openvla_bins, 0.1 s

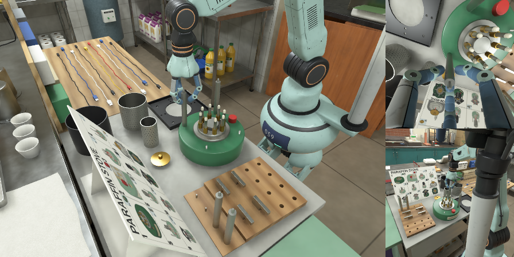R -29 -100 803, 0 77 64, 42 58 -70, 23, tips 0 -19 146, 17 10 146, -17 10 146. Base. Camera 627, 0 -77 -64

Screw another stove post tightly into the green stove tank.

128 128 128 128 94 99 42 128 128 128 128 128 128 128 128 128 128 128 128
